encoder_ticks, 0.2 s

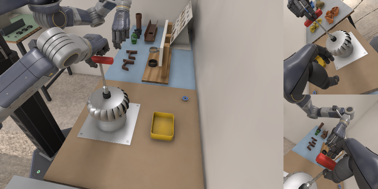R joints 17 80 -63 87 117 -67 -41, 386 117 343, -12 40 -91, -26 87 42, 37, tips 15 21 124, 24 73 125, 7 73 125, -10 41 65, -22 40 58. L joints 89 75 -57 103 114 -104 -49, 335 337 290, 0 0 -100, -34 94 0, 42, tips 15 -18 124, 24 -75 126, 6 -75 125, -10 -40 66, -22 -39 60. Torso joints 555. Base. Camera 768 -279 665, -33 65 -69, 89 45 0
2241,2960,1326,3038,3381,1283,1584,37,15,21,124,24,73,125,7,73,125,-10,41,65,-22,40,58,3059,2897,1404,3221,3349,865,1490,42,15,-18,124,24,-75,126,6,-75,125,-10,-40,66,-22,-39,60,555,0,0,2048

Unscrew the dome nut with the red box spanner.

2170,3102,1283,2969,3360,1205,1653,37,15,20,124,24,73,125,7,72,125,-10,40,66,-22,40,58,3056,2905,1411,3218,3356,862,1495,42,15,-18,124,24,-75,125,7,-75,125,-10,-40,66,-21,-39,59,550,0,0,2048
